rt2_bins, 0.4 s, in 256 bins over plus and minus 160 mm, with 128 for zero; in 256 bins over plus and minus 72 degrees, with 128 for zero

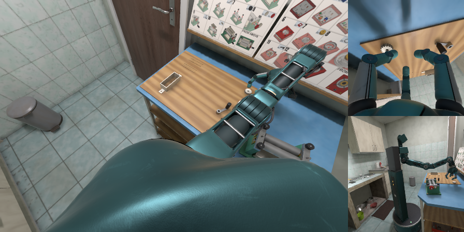R 347 -540 84, 31 31 -90, 13 92 36, 44, tips 0 -30 153, 26 15 152, -26 15 152. Base. Camera 91 -22 589, 45 -16 -88, -34 -94 0

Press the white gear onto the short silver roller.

0 142 116 121 113 141 140 179 128 128 128 128 128 128 128 128 128 128 128 128
